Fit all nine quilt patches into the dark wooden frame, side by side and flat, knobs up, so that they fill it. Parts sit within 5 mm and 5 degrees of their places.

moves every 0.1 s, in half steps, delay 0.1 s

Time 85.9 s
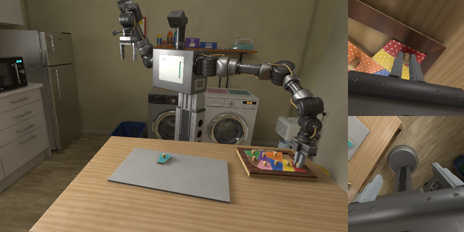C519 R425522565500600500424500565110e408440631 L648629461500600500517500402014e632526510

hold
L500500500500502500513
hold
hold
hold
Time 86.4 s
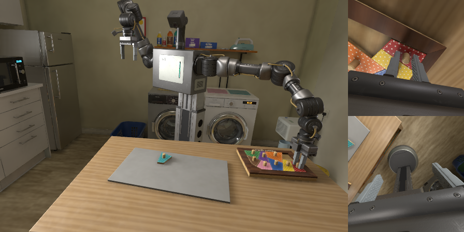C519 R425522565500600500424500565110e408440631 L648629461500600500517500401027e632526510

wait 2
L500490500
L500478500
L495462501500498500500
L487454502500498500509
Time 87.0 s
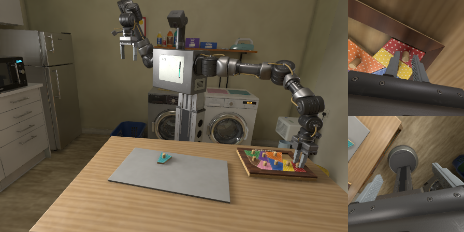C519 R425522565500600500424500565110e408440631 L648625460500600500517500401027e633524512

L465458504500496500500
L440468506500496500500
L407484507499492502500
L384494507499490502500
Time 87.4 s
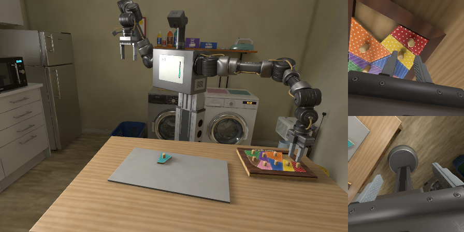C519 R425522565500600500424500565110e409440631 L637619461500600500520500402036e635522516

L368500510500488500500e496516495
L360500512500488500500
L356500511502488501500
L357498512502488501500
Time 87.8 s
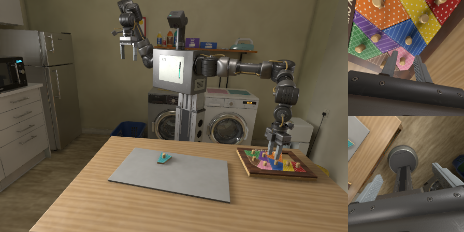C519 R425522565500600500424500565110e409440631 L606619463500600500529500404036e633524513

L358500511502488501500
L357500512500488500500
L359500513502486501500
L357500512501486503500
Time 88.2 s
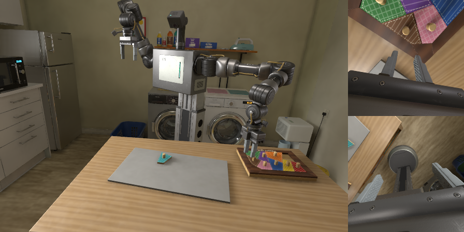C519 R425522565500600500424500565110e409440631 L582619465501600500536499407036e625526499

L358500511501488503500
L358500511500488500500
L360500512500488500500e398510406
L360500512500486500500e383508411
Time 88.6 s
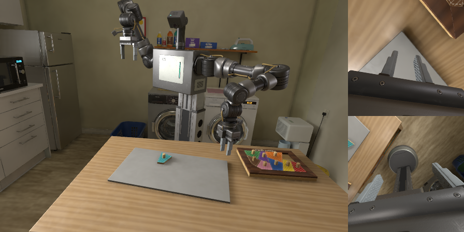C519 R425522565500600500424500565110e409440631 L551619468500600500545499411036e608529481

L358498511500486500500e373504417
L358500515502488501500e365500426
L359500513502488501500e359486436
L360500512499488502500e350478447
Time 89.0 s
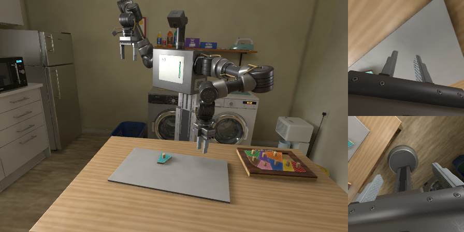C519 R425522565500600500424500565110e409440631 L526619470500600500552500414036e581528466

L361500510499486502500e351482460
L363502511500488500500
L373506510502488501500
L389514510500490500500
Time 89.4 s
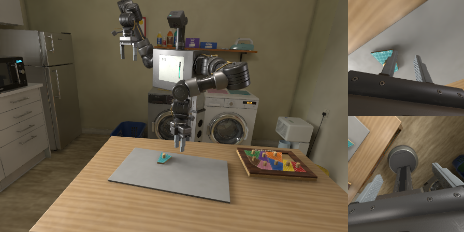C519 R425522565500600500424500565110e409440631 L499619471501600500559500419036e553526460

L421520507
L450522505499496502500
L476520502
L490514501
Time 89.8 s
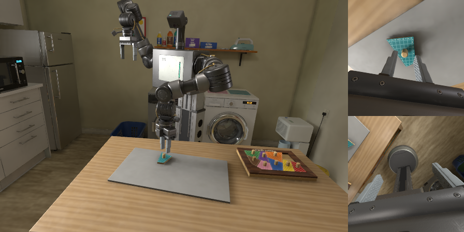C519 R425522565500600500424500565110e409440631 L487623472500600500562500421036e541530460

hold
hold
hold
L501506498
L501514498
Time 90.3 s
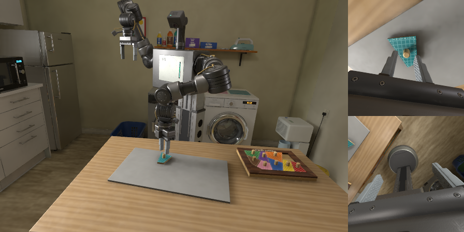C519 R425522565500600500424500565110e409440631 L487624472500600500562500421036e540531460

L501524498
L499530497
L501528498
L500522500
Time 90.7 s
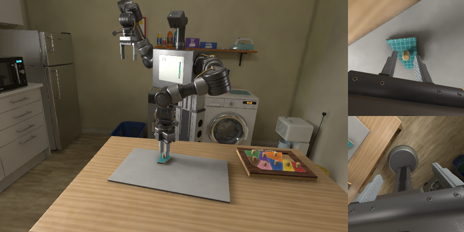C519 R425522565500600500424500565110e409440631 L487629472500600500562500421036e540534460

hold
hold
L500500500
L500500500500500500464
hold
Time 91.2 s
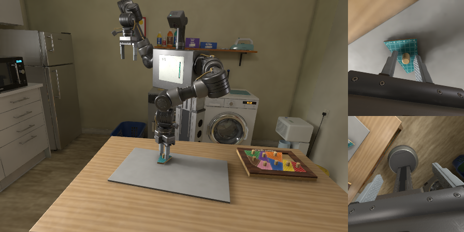C519 R425522565500600500424500565110e409440631 L487631472500600500562500421036e540535460

hold
hold
hold
hold
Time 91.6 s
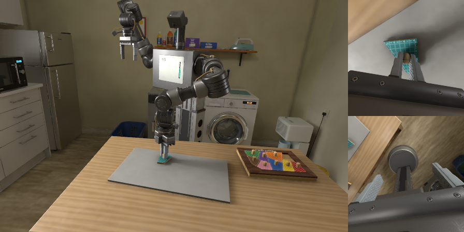C519 R425522565500600500424500565110e409440631 L487631472500600500562500421014e540535460

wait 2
L500492500
L500482500
L502466501
L504456500500502500500e507464497
L515450502500508500500e521462496
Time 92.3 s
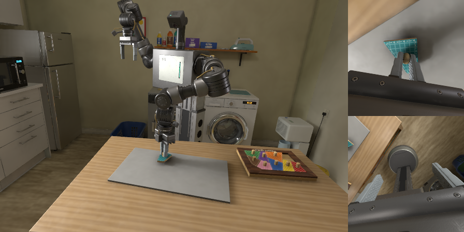C519 R425522565500600500424500565110e409440631 L487627472500600500562500421014e541531460

L534452502500518500500e537464497
L567462505501534498500
L595472505501550498500
L623488509501564498500
